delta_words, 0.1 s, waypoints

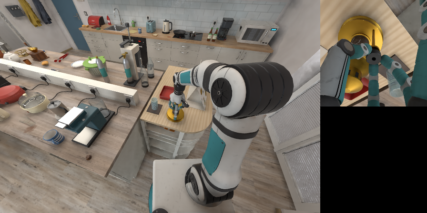R 116 604 504, 0 100 0, -90 1 44, 22, tips 0 -19 147, 96 -31 142, 11 15 147, -11 16 147, -97 -32 142. Base. Camera 777, 0 76 65, 100 0 0

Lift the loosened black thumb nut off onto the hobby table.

R up 2 ccw 7 close 15t500505497i498501501m497495498r503496497l499500498 B500500500
